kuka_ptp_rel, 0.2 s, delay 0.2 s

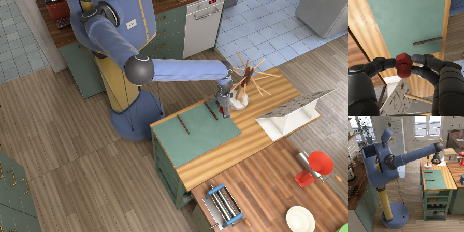R joints 111 24 -121 95 -58 15 22, 845 -66 1114, 8 12 -99, -76 65 1, 32, tips 0 -33 160, 15 21 159, -15 22 159. Torso joints 841. Base. Camera 1076 -909 2419, -28 42 -86, 80 60 3

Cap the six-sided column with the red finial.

PTP_REL {A1 2.95, A2 -2.24, A3 0.32, A4 -2.04, A5 -0.95, A6 5.85, A7 -8.06}
GRIP(16.9)
